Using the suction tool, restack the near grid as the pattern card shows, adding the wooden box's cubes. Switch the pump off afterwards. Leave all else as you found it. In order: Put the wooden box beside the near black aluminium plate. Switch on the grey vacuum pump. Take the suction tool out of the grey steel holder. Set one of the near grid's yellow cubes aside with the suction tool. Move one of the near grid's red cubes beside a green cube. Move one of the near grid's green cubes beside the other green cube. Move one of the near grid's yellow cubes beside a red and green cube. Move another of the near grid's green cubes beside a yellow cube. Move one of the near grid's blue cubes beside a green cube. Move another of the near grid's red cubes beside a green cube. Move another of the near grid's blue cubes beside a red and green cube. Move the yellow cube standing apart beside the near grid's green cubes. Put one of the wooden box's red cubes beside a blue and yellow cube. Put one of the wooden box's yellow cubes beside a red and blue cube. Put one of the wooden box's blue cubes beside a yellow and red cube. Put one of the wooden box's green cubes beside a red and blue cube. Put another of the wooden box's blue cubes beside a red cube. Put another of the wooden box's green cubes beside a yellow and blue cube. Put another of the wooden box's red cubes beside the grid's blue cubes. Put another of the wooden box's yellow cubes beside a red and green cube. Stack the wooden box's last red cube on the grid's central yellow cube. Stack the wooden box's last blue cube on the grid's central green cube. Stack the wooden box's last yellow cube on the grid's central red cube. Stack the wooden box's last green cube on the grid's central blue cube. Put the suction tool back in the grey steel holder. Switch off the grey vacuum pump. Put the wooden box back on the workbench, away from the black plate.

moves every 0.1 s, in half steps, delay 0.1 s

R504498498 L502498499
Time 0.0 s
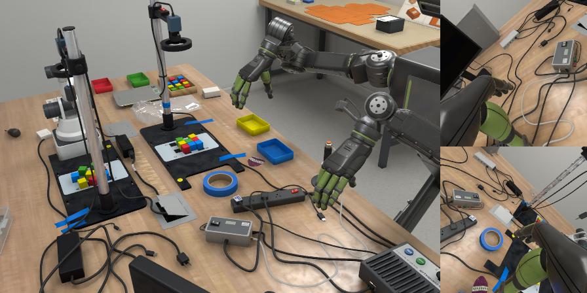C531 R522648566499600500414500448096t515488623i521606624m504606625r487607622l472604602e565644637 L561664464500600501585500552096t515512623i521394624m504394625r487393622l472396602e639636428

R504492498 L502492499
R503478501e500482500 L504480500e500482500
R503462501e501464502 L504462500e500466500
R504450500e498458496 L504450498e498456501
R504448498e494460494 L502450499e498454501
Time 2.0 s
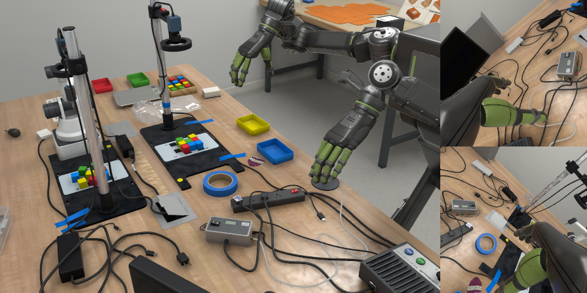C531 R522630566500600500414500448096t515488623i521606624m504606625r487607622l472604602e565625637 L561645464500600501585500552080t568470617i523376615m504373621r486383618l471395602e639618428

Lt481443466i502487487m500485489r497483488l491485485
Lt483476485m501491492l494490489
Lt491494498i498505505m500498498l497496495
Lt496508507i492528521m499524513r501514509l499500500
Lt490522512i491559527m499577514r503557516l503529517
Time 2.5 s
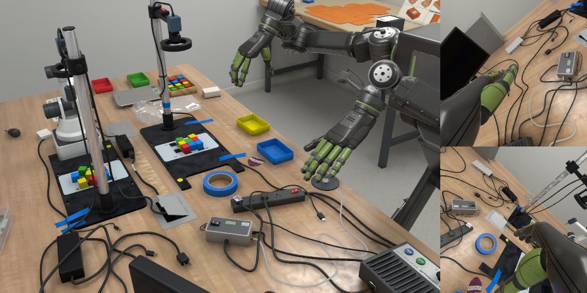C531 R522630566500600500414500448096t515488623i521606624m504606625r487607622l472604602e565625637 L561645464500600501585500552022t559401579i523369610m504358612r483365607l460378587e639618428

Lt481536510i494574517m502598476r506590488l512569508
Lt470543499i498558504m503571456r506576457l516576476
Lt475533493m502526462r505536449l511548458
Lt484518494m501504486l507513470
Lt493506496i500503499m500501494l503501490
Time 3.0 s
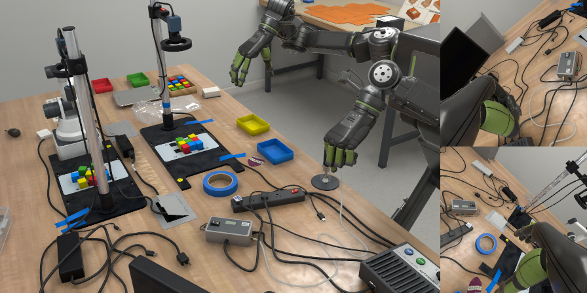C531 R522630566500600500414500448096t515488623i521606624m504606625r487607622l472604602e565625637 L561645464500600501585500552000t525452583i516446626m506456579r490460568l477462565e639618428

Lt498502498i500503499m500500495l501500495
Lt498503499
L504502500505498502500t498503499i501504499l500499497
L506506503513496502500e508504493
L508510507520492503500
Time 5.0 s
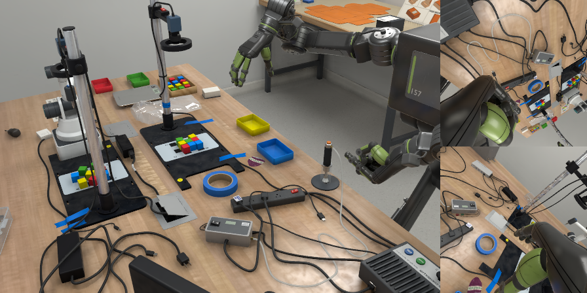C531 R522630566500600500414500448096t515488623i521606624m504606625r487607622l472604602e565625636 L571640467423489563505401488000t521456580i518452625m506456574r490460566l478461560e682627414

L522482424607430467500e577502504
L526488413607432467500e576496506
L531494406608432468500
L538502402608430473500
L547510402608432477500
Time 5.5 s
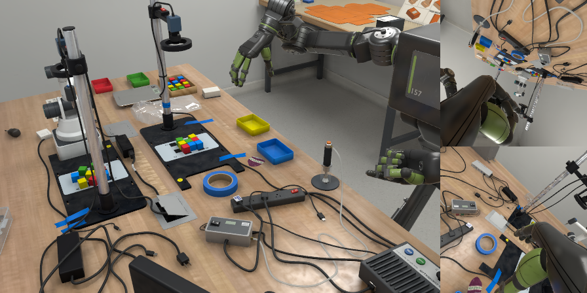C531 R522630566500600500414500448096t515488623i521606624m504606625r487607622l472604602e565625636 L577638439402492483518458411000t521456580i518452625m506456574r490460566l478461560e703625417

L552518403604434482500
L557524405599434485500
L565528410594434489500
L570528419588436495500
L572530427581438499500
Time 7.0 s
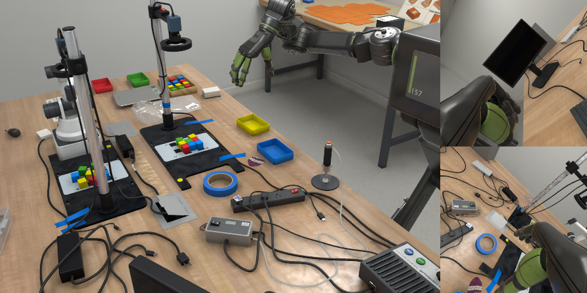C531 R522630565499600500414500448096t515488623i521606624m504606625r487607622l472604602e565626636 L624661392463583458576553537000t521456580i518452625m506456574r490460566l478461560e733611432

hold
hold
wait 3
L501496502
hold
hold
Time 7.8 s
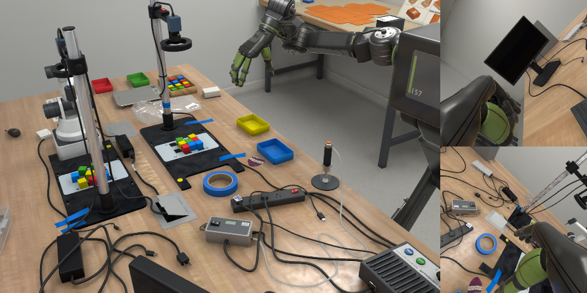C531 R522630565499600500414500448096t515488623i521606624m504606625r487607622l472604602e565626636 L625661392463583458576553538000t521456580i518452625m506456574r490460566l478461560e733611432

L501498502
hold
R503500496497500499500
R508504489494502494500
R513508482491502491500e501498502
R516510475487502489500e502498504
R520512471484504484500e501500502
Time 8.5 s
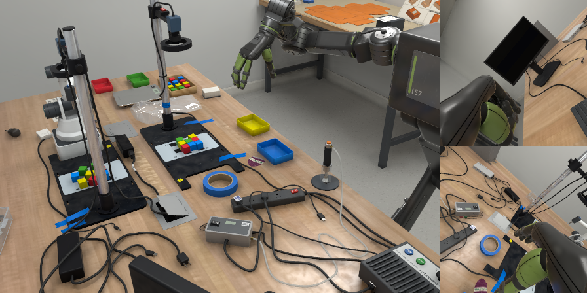C531 R524631562504600495414501449096t515488623i521606624m504606625r487607622l472604602e565625636 L625661392463583458576553538000t521456580i518452625m506456574r490460566l478461560e733611432

R527516462481506478500e500502500
R533516457478506476500
R538518452477508470500e500502500
R544518451474512464500e502500504
R549516448473514458500e502502504
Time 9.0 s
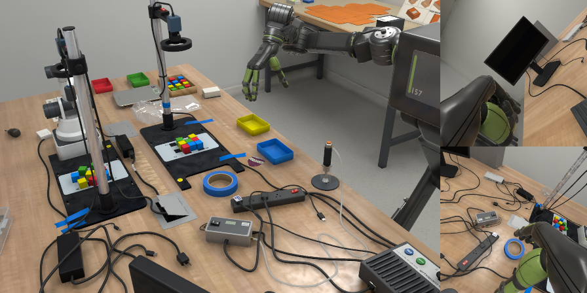C531 R534636549527593474412512454096t515488623i521606624m504606625r487607622l472604602e565626636 L625661392463583458576553538000t521456580i518452625m506456574r490460566l478461560e733611432

R554514448474516453500e499506498
R557510446473520446500e500504496
R560508447473522437500e502504499
R560502447475526429500e501502502
R557500451480530422500e499508498
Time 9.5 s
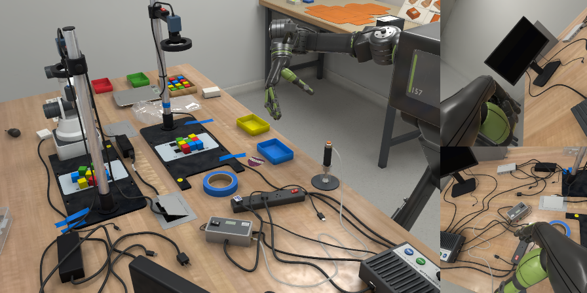C531 R550638533560559446420546462096t515488623i521606624m504606625r487607622l472604602e565627636 L625661392463583458576553538000t521456580i518452625m506456574r490460566l478461560e733611432

R555494454484532416500e500506500
R549492457487534409500e502502504
R540492460491538405500e502506499
R530494463497540399500e502508499
R520496466503540393500e500504500
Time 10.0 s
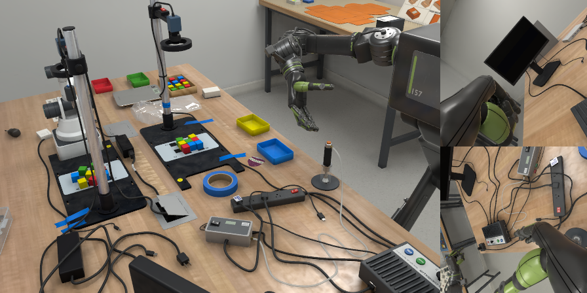C531 R563634519560495420471592473096t515488623i521606624m504606625r487607622l472604602e565629636 L625661392463583458576553538000t521456580i518452625m506456574r490460566l478461560e733611432

R511502469508540389500e499504498
R501510472510542385500e501506502
R491518475513544381500e500506496
R482524476515544380500e497506495
R470524475514548379500e493502492
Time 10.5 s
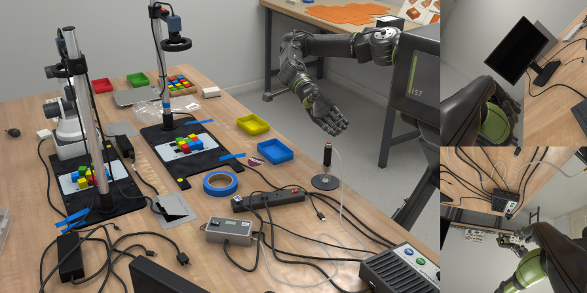C531 R561636509495468405562573472096t515488623i521606624m504606625r487607622l472604602e564631635 L625661392463583458576553538000t521456580i518452625m506456574r490460566l478461560e733611432

R457520476510552381500e490500485
R447512474506554390500e484494479
R441506475503552405500
R439506481504552416500
R444512489506552424500
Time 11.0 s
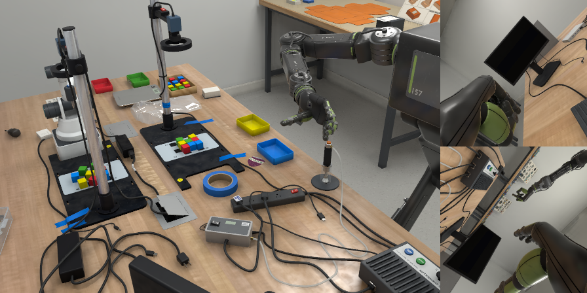C531 R545643502437513423577494436096t515488623i521606624m504606625r487607622l472604602e559628628 L625661392463583458576553538000t521456580i518452625m506456574r490460566l478461560e733611432

R453518498507552430500
R463528507510552435500
R472534515515552440500e482476471
R481538524517552443500e483470468
R489538531518550449500e485468472
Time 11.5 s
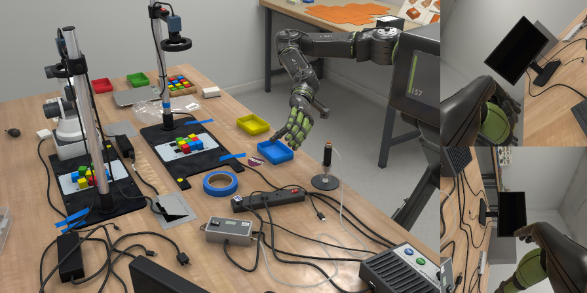C531 R534653505433564462521467408096t515488623i521606624m504606625r487607622l472604602e554622620 L625661392463583458576553538000t521456580i518452625m506456574r490460566l478461560e733611432

R499538539520548453500e487470475
R504534545521548459500e491468475
R509530550522546465500e492468477
R513526552525544470500e492470477
R515520553525542475500e493472479
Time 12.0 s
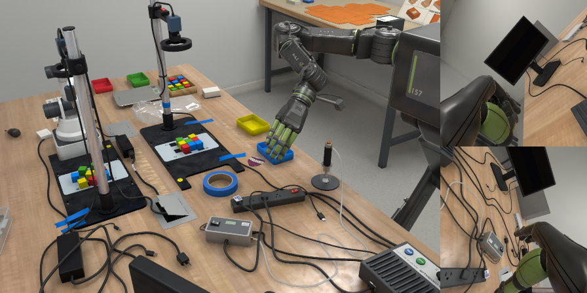C531 R535664516454589499472484405096t515488623i521606624m504606625r487607622l472604602e552616615 L625661392463583458576553538000t521456580i518452625m506456574r490460566l478461560e733611432

R517512552523538480500e495474482
R518508549521534484500e497476479
R515504549520532487500e499474485
R515500544519528489500e499478485
R515496540519524492500e498484488
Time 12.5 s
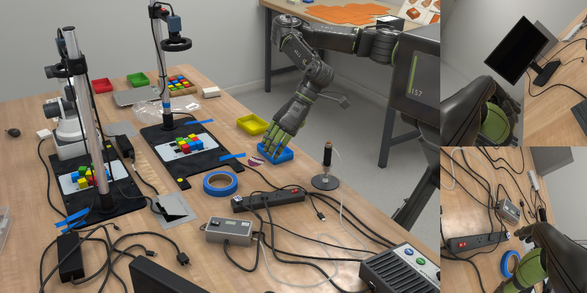C531 R541668533480592533437513423096t515488623i521606624m504606625r487607622l472604602e551607610 L625661392463583458576553538000t521456580i518452625m506456574r490460566l478461560e733611432

R513496536516520496500e499486489
R508494527512516498500e499486494
R507496521510512497500e500490491
R507496517508508498500e499492498
hold
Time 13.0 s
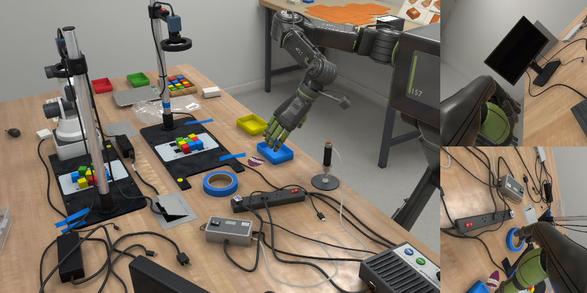C531 R544667540489588546427524436096t515488623i521606624m504606625r487607622l472604602e551605608 L625661392463583458576553538000t521456580i518452625m506456574r490460566l478461560e733611432

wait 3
R502498504
hold
R500498504
R500498504
hold
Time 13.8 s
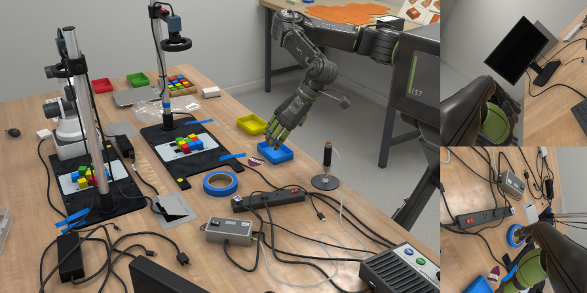C531 R544667542490587548426526438096t515488623i521606624m504606625r487607622l472604602e551604608 L625661392463583458576553538000t521456580i518452625m506456574r490460566l478461560e733611432

hold
hold
B500495499
B501486498
B502477497
B502469496
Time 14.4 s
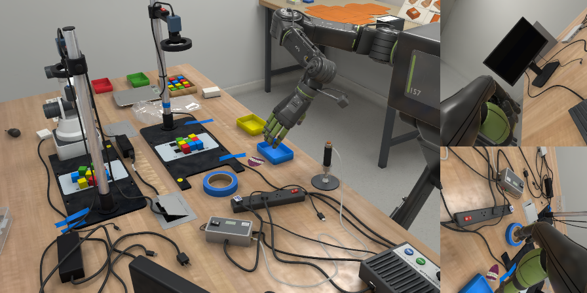C531 R542667546490587548426526438096t515488623i521606624m504606625r487607622l472604602e549604614 L621661396463583458576553537000t521456580i518452625m506456574r490460566l478461560e729611436

B502461494
B503453493
B504447493
B504444493
B503439492
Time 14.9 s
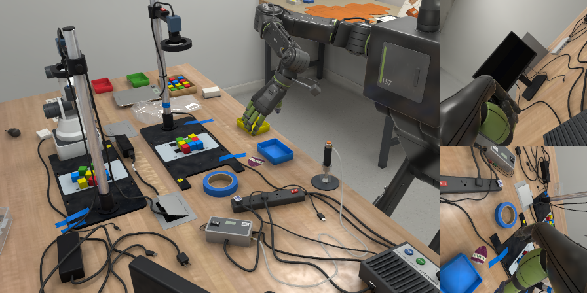C531 R526667572492587548424526440096t515488623i521606624m504606625r487607622l472604602e535604638 L602661420462583459577553535000t521456580i518452625m506456574r490460566l478461560e712611456

B503436491
B504434491
B504436491
B504436491
B504439491
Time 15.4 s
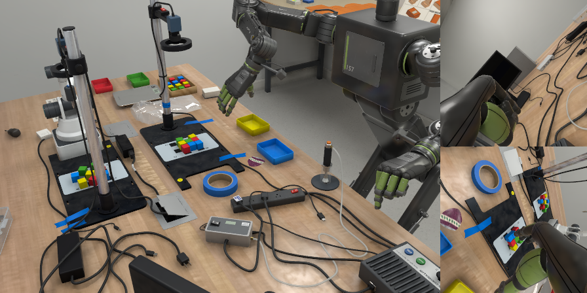C531 R507667607494587548422526442096t515488623i521606624m504606625r487607622l472604602e518604672 L577661452461583460578553533000t521456580i518452625m506456574r490460566l478461560e688611484

B504443492
B503447493
B503453493
B503460494
B502466495
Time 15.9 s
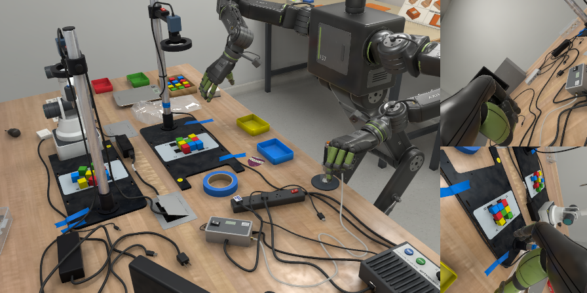C531 R492667634495588548421526445096t515488623i521606624m504606625r487607622l472604602e506604699 L558660478460583461579553530000t521456580i518452625m506456574r490460566l478461560e671611507

B501475497
B501484498
hold
hold
hold
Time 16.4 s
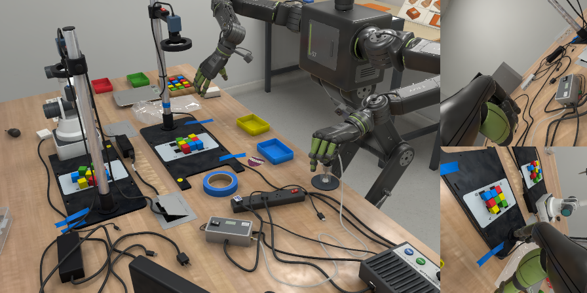C531 R489667642495588548420526445096t515488623i521606624m504606625r487607622l472604602e503604706 L554661485459583462579553530000t521456580i518452625m506456574r490460566l478461560e666611513

hold
hold
hold
R492500518t500509501i500491501m500491500r500491500l500493504
R483502532t500511501i500488501m500488500r500488500l500491505
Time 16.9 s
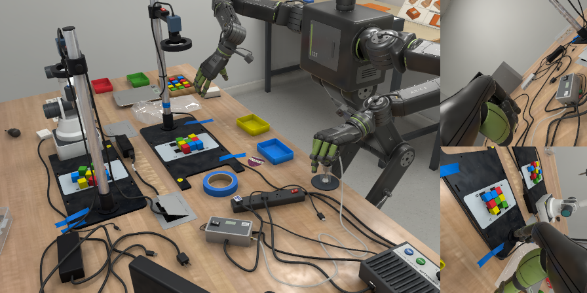C531 R488667642495587548420526445096t515490624i521603625m504604625r488604622l472603603e503605708 L554661484459583462579553530000t521456580i518452625m506456574r490460566l478461560e666611513

R470504553t500514501i500487500m500488500r500488500l501491504
R458506573t500512500i500489500m500488500r500488500l501490504
R452506583t500512500i500488500m500488500r500488500l500492502
R449508590t500512500i500488500m500488500r500488500l500484501
R447508590t500512500i500488500m500488500r500488500e549516569
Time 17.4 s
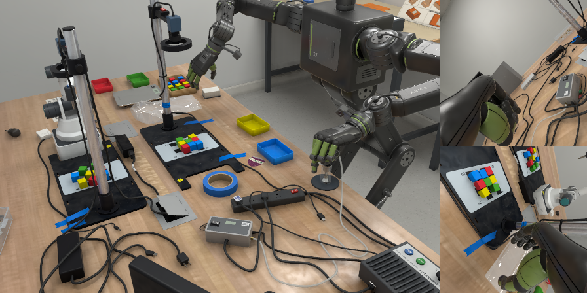C531 R477669662495587548420526445056t515511625i521581625m504583625r488583622l473584609e513610726 L554661484459583462579553530000t521456580i518452625m506456574r490460566l478461560e666611513

R447508590t500510500i500488500m500488500r500488500l500489500
R446508589t500509500i500488500m500488500r500488500l500488500
R446508589t500509500i500489500m500488500r500488500l500489500
R448506588t500510500i500495500m500495500r500495500l500495500
R448508588t500504500i500497500m500495500r500496500l500498500
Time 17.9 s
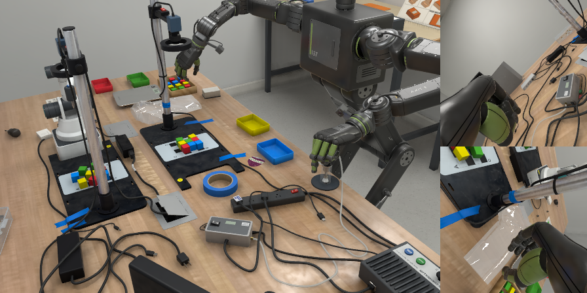C531 R462672686495587548420526445023t515526625i521564626m504565625r488565622l472566609e525614739 L554661485459583462579553530000t521456580i518452625m506456574r490460566l478461560e666611513

R448508588t500504500l500499500
R446508589500502500500t500503499i500497499m500498499
R447508586t500501500i500499500m500499500
R445506587t500501500
R448506588
